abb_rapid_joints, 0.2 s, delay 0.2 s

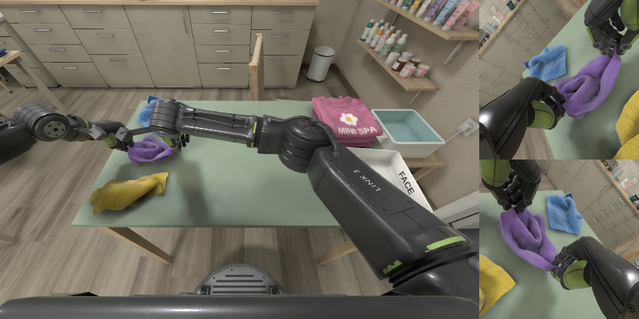R joints 78 -13 -85 68 45 -73 61, 501 213 67, -1 0 -100, 92 39 -1, 0, tips 18 44 123, 23 58 126, 4 54 124, -12 52 122, -27 53 109. L joints 79 78 -87 103 76 -48 16, 494 379 68, -1 0 -100, -97 24 1, 0, tips 17 -48 121, 26 -61 126, 5 -49 122, -13 -51 121, -27 -53 109. Torso joints 359. Base. Head 0 52. Camera 98 4 521, 62 0 -79, 0 -100 0
T_ROB_R: MoveAbsJ [78.3,-12.9,-85.5,67.5,45.3,-72.7,61.0], vmax, fine, tool0;
T_ROB_R: g_MoveTo 0.0;
T_ROB_R: Set_thumb [18.1,44.2,122.5];
T_ROB_R: Set_index [23.3,58.4,125.6];
T_ROB_R: Set_middle [3.5,54.0,124.0];
T_ROB_R: Set_ring [-12.3,51.7,121.7];
T_ROB_R: Set_little [-27.3,53.3,109.1];
T_ROB_L: MoveAbsJ [79.0,77.6,-86.7,103.4,76.0,-47.7,16.5], vmax, fine, tool0;
T_ROB_L: g_MoveTo 0.0;
T_ROB_L: Set_thumb [16.7,-48.4,121.0];
T_ROB_L: Set_index [25.5,-60.5,126.1];
T_ROB_L: Set_middle [4.6,-49.0,122.3];
T_ROB_L: Set_ring [-12.7,-50.8,121.4];
T_ROB_L: Set_little [-27.3,-52.8,109.5];
Set_torso [359.4];
Set_base [0.0,0.0,0.0];
Set_head [-0.1,51.9];

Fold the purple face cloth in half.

T_ROB_R: MoveAbsJ [78.9,-12.7,-85.0,68.4,45.0,-73.4,61.9], vmax, fine, tool0;
T_ROB_R: g_MoveTo 0.3;
T_ROB_R: Set_thumb [19.4,70.8,108.1];
T_ROB_R: Set_index [19.7,38.5,117.6];
T_ROB_R: Set_middle [4.5,48.0,121.0];
T_ROB_R: Set_ring [-12.3,51.6,121.7];
T_ROB_R: Set_little [-27.1,53.2,109.1];
T_ROB_L: MoveAbsJ [79.5,78.0,-86.1,103.9,76.3,-48.3,16.4], vmax, fine, tool0;
T_ROB_L: Set_thumb [19.1,-70.2,108.6];
T_ROB_L: Set_index [20.1,-38.9,117.1];
T_ROB_L: Set_middle [4.7,-46.6,121.2];
T_ROB_L: Set_ring [-12.7,-50.7,121.4];
T_ROB_L: Set_little [-27.1,-53.2,109.5];
